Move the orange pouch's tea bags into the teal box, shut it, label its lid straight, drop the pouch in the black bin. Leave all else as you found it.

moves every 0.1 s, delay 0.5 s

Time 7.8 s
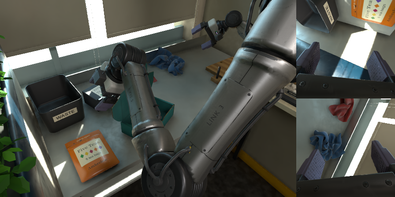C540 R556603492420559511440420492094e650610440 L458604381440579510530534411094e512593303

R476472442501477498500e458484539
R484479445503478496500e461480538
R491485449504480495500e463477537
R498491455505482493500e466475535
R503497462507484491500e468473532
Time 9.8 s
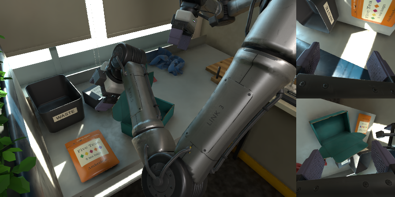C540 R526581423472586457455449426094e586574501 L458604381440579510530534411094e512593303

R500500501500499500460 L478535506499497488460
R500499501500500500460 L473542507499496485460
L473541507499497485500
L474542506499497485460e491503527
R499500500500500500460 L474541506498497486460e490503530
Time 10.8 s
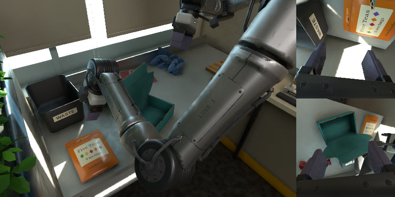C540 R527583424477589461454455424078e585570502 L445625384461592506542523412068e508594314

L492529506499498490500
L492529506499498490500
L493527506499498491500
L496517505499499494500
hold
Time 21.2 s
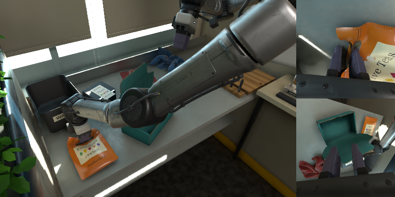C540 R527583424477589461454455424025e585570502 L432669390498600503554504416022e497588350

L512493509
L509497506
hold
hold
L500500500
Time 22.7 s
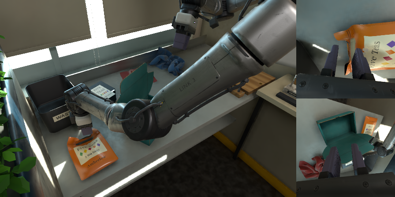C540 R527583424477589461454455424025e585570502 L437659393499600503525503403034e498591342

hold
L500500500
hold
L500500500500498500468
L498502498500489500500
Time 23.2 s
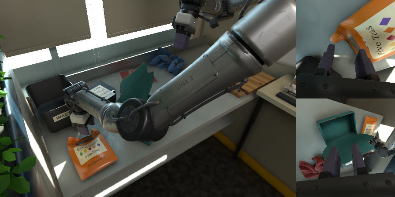C540 R527583424477589461454455424025e585570502 L438657393501600503476503403043e496589338

L497504496499479500500
L497505495499473500500
L497504496499472500500
L496505495499472500500
L496505496499472500500
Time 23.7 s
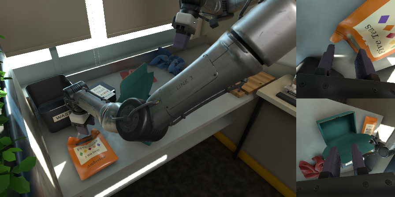C540 R527583424477589461454455424025e585570502 L438657392501600503477503403043e496589338

L496505496499473500500
L497506496499474500500
L498509497499482500500
L499512498500491500500
L500508499500497500500
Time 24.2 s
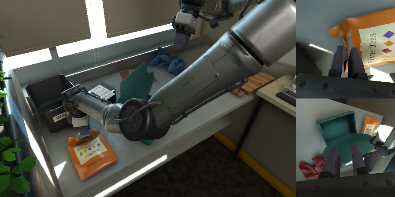C540 R527583424477589461454455424025e585570502 L436659390500600502525502403011e497590340

hold
L499500500
hold
hold
hold
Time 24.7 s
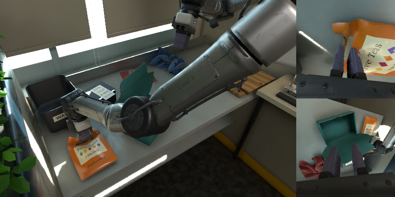C540 R527583424477589461454455424025e585570502 L435664388500600501555501417011e498590344

L501504500
L502508499
L502510499
L501509500
L500509501
L500509500
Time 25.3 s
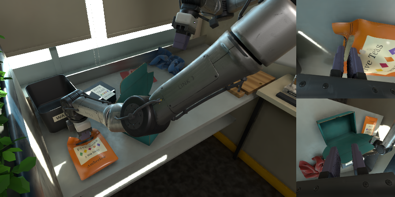C540 R527583424477589461454455424025e585570502 L434664388500600500555500417011e498590344

L500506499
hold
hold
hold
L501500500
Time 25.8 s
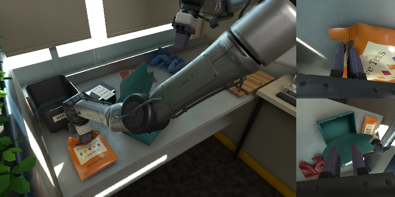C540 R527583424477589461454455424025e585570502 L435668388500600500555501417011e498590347

hold
hold
hold
hold
L500500500500500500515
hold
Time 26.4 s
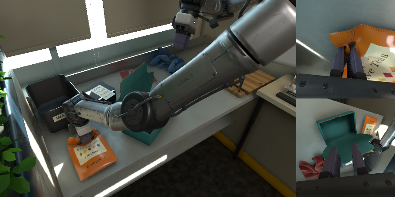C540 R527583424477589461454455424025e585570503 L435669388500600500555500417011e498590347

hold
hold
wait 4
L500493499
L501485500500500500506
L501480503
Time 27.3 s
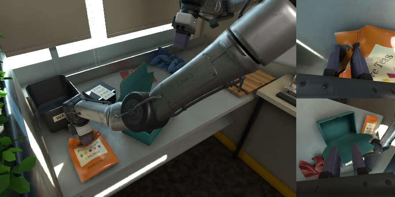C540 R527583424477589461454455424025e585570502 L435669388500600500555500417026e498590347

L501482507
L501489506
hold
hold
L500500500
hold
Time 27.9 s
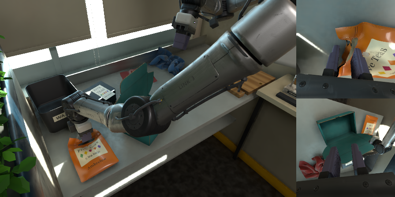C540 R527583424477589461454455424025e585570502 L435664389499600500555500417028e498591344

hold
hold
L505506497500500500494
L509512494
L508516494
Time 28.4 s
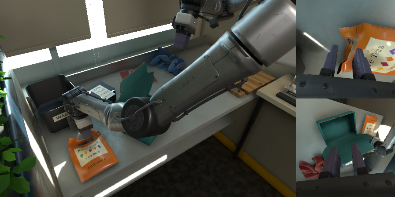C540 R527583424477589461454455424025e585570502 L435661390500600500555500417032e498591343

L504514497
L500508500
hold
L500500500
L500500500500500500490
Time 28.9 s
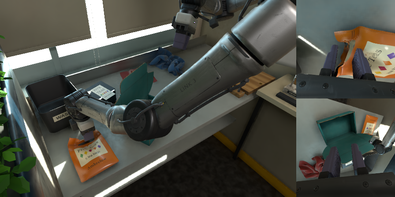C540 R527583424477589461454455424025e585570503 L438664389500600500555500417031e499592342

L500500500500500500490
L500500500500500500483
hold
hold
hold
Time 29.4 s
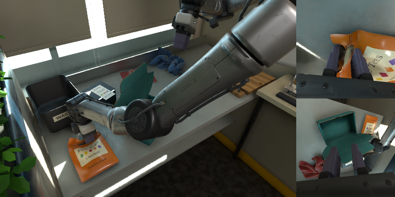C540 R527583424477589461454455424025e585570502 L438667388500600500555500417022e500592343

hold
hold
R490499485 L502479498505503500500
R481498470 L505457496510506500500
R475498461 L505447488512507500500
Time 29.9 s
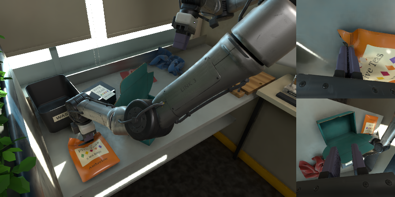C540 R527583424477589461454455424025e585570502 L438667388500600500555500417002e500592343

R478498464 L508449486514507499500
R487499479 L512451486515508499500
L514452482515509500500
R499500500 L515453479516509500500e512496457
L517453479516509499500e513495460
L519455480516509499500e514494463
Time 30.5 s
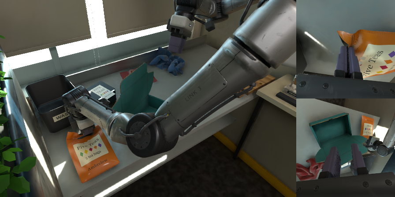C540 R521582414477589461454455424025e575571495 L439653386499599511550510414002e502594330

L523459483516509500500e517495466
L532466490518510500500
L541473497520511500500
L549478502521512500500
L553481504521512500500e540511483
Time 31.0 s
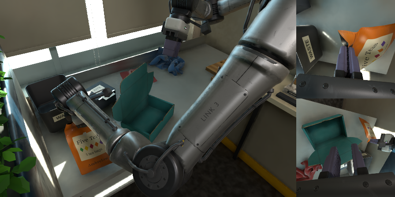C540 R517582408477589461454455424025e570571490 L447628377503593538537534413002e508592307

L554483505521512500500e542512489
L552484507521512500500e541512493
L549486513521512500500
R500500500 L545489520521512499500
L539492528522512499500
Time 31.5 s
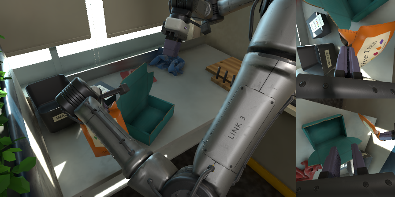C540 R517582408477589461454455424025e570570490 L465611373512576564521561424002e521592292

L535494533522512500500
L533496536522512500500
L533497537522512500500e517519535
L533497537522512500500e517518537
L531497534520511500500e514514535
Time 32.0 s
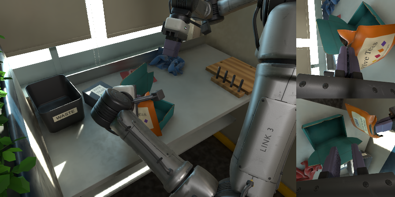C540 R517582408477589461454455424025e570570490 L491604379528548583507585448002e540599290

L519497521513507500500
hold
L500500499
hold
hold
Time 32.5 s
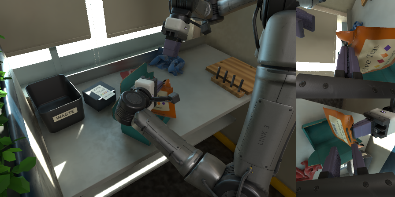C540 R517582408477589461454455424025e570571490 L509601398547513587499599486002e550608306

hold
hold
hold
hold
hold
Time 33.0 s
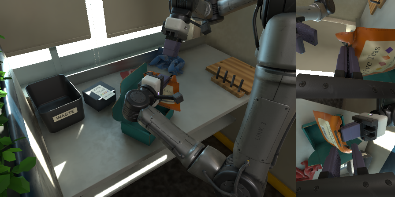C540 R517582408477589461454455424025e570571490 L514601403552503585499600497002e552610311

hold
hold
hold
hold
hold
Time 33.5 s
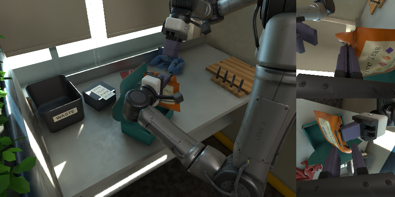C540 R517582408477589461454455424025e570571490 L514601403552503585499600497002e552610311

hold
hold
R499508502494500504493
R499515503488500507500
R500519504486500509500
